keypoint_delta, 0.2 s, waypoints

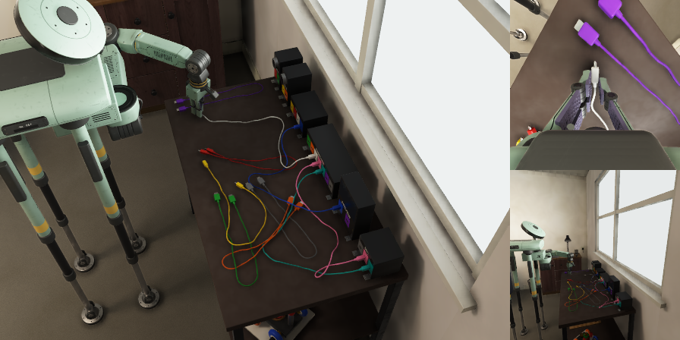R -258 1453 1506, -10 99 7, 54 0 84, 11. Base. Camera 1483, -2 77 64, 100 3 0

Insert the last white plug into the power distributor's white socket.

R507464495507500511497500492 B500500500
